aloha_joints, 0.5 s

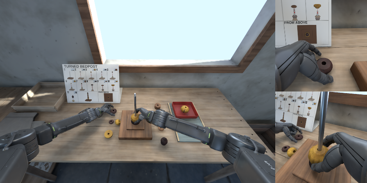R joints 46 34 -74 102 24 -43 88, 517 12 869, 0 59 -81, 100 3 3, 49, tips 12 10 105, 20 72 105, 5 72 105, -8 36 47, -19 35 42. L joints 52 41 -85 70 27 -11 100, 631 182 794, 20 -62 -76, -96 -27 -3, 43, tips 13 -1 104, 13 -77 106, 5 -36 62, -8 -34 55, -18 -32 50. Torso joints 756. Base. Head 0 42. Camera 138 0 1432, 74 0 -67, 0 -100 0
[0.916, 0.710, -1.487, 1.217, 0.467, -0.194, 1.750, 0.53, 0.013, -0.001, 0.104, 0.013, -0.077, 0.106, 0.005, -0.036, 0.062, -0.008, -0.034, 0.055, -0.018, -0.032, 0.050, 0.807, 0.587, -1.297, 1.784, 0.415, -0.744, 1.538, 0.61, 0.012, 0.010, 0.105, 0.020, 0.072, 0.105, 0.005, 0.072, 0.105, -0.008, 0.036, 0.047, -0.019, 0.035, 0.042, 0.756, 0.000, 0.000, 0.000, 0.001, 0.735]

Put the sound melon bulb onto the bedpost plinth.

[0.912, 0.711, -1.484, 1.217, 0.464, -0.192, 1.750, 0.45, 0.013, -0.006, 0.104, 0.013, -0.073, 0.106, 0.005, -0.036, 0.062, -0.008, -0.034, 0.055, -0.018, -0.032, 0.050, 0.808, 0.586, -1.296, 1.784, 0.415, -0.746, 1.538, 0.45, 0.012, 0.010, 0.105, 0.020, 0.071, 0.105, 0.006, 0.072, 0.105, -0.008, 0.036, 0.047, -0.018, 0.035, 0.043, 0.756, 0.000, 0.000, 0.000, -0.002, 0.735]
